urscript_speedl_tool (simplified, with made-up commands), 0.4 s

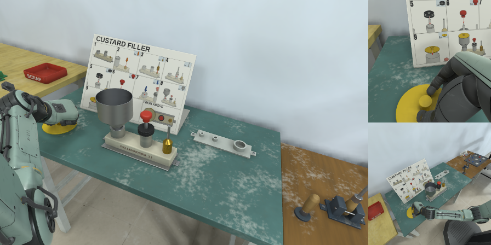R -418 509 652, -41 82 39, 69 0 72, 20, tips 19 29 148, 20 84 150, 8 52 90, -13 48 80. Camera 545, 7 58 81, 99 -11 0

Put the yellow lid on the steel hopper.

speedl(in_tool([0.001, 0.000, 0.013, 0.00, 0.00, 0.00]), a=5)
rq_move(231)
set_thumb([0.000, 0.009, 0.000])
set_index([0.001, -0.013, 0.000])
set_middle([0.000, 0.000, 0.000])
set_ring([0.000, 0.000, 0.000])
